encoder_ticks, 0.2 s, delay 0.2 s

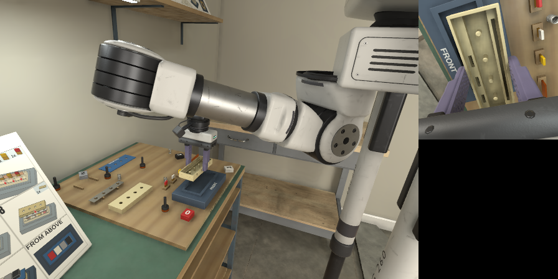R joints -43 105 96 132 82 76 5, 570 -138 96, 1 0 -100, 100 -4 1, 50. Torso joints 680. Base. Camera 276 495 450, 35 -87 -36, -92 -39 5
1563,3248,3135,3551,2984,2911,2100,50,680,0,0,2048

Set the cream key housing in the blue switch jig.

1555,3238,3170,3593,3021,2889,2033,46,680,0,0,2048
